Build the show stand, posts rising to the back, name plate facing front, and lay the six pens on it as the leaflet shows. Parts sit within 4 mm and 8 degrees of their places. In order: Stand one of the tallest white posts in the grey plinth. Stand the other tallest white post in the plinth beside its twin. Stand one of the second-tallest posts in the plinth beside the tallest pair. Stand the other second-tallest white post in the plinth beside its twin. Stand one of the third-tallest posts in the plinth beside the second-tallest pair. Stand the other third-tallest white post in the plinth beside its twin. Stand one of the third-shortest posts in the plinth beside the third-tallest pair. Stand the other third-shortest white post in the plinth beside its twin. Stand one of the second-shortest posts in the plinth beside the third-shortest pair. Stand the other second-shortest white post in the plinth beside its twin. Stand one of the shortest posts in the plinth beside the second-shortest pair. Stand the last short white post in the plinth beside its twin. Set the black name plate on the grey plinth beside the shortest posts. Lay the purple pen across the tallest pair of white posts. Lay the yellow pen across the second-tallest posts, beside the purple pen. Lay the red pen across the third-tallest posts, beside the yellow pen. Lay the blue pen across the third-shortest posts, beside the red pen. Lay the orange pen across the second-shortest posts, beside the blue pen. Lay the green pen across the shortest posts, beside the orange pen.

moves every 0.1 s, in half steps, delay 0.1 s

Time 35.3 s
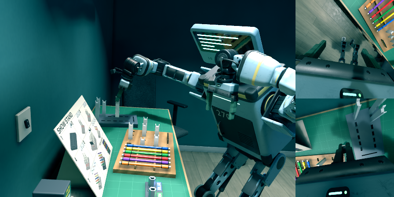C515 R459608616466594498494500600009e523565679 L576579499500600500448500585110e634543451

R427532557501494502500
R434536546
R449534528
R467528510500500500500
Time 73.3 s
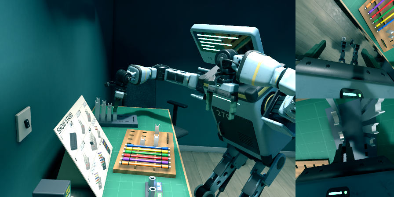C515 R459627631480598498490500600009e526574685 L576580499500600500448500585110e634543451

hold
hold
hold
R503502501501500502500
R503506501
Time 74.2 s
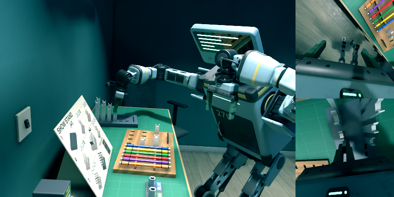C515 R459629631479598499490499600009e526574685 L576579499500600500448500585110e634543451

hold
R500502500
hold
hold
R500506500
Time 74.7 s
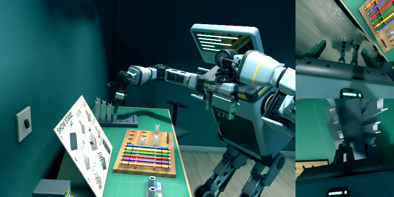C515 R459630631479598499490499600009e526575685 L576579499500600500448500585110e634543451

R500514500
R500518500
R500514500
R500508500
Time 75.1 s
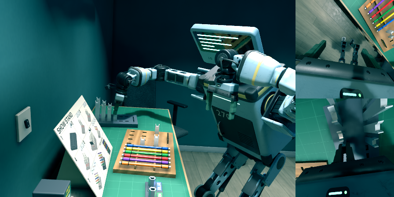C515 R459633631479598499490499600009e526575685 L576579499500600500448500585110e634543451

hold
hold
R500504500500500500517
hold
hold
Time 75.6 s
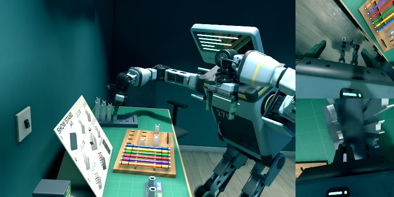C515 R459634631479598499490499600025e526575685 L576579499500600500448500585110e634543451

hold
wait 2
R500486500
R500470500
R500456500
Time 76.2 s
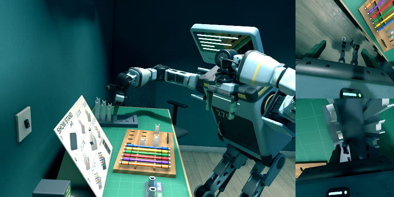C515 R459631631478598499490499600026e526575685 L576579499500600500448500585110e634543451

R503450498
R514446489500502496500
R531448474500504493500
R555460456499504491500
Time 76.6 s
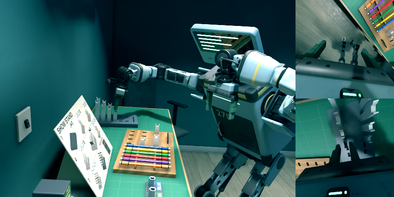C515 R463620628481598499492499600026e526573684 L576579499500600500448500585110e634543451

R571474444498506489500e494484490
R583488439500506488500e494486490
R587498439500506488500e491486485
R588506441500506488500e487496482
